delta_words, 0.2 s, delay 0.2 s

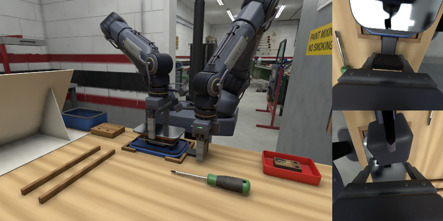R -22 247 616, 0 100 0, -41 0 -91, 101. L 121 301 551, 0 100 0, 42 0 91, 64. Base. Camera 1198, 0 28 96, 100 -1 0

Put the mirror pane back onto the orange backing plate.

R left 1 down 10 tipaway 0 close 10 L left 1 down 1 near 1 tipaway 0 close 10 B500500500
